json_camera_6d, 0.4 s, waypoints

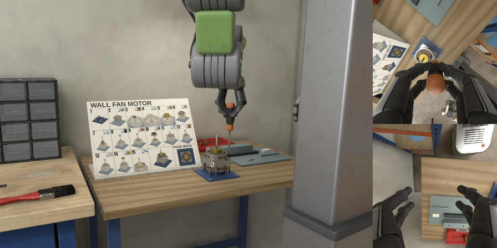R 490 -25 1317, -1 98 18, -87 8 -49, 90, tips 18 -53 146, 18 53 147, -18 53 147, -18 -53 147. L 158 -39 1202, -1 98 19, 86 10 -50, 7, tips 19 12 146, 18 -11 146, -18 -10 146, -18 12 146. Base. Camera 423, 1 -98 -19
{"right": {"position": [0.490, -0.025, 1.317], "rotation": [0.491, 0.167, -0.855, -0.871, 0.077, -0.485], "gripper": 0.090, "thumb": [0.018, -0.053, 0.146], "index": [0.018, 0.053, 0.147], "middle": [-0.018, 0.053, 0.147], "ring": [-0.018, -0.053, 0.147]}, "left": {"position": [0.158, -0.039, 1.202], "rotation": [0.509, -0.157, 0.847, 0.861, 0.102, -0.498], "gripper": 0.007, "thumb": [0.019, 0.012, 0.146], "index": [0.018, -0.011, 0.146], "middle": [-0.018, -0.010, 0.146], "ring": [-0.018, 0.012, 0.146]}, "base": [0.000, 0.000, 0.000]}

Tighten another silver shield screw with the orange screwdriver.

{"right": {"position": [0.490, -0.025, 1.317], "rotation": [0.491, 0.167, -0.855, -0.871, 0.077, -0.486], "gripper": 0.091, "thumb": [0.019, -0.053, 0.146], "index": [0.018, 0.053, 0.147], "middle": [-0.018, 0.054, 0.147], "ring": [-0.018, -0.054, 0.147]}, "left": {"position": [0.158, -0.044, 1.199], "rotation": [-0.189, -0.185, 0.964, 0.982, -0.027, 0.187], "gripper": 0.000, "thumb": [0.017, 0.001, 0.141], "index": [0.022, 0.006, 0.138], "middle": [-0.014, 0.007, 0.137], "ring": [-0.014, -0.008, 0.136]}, "base": [0.000, 0.000, 0.000]}
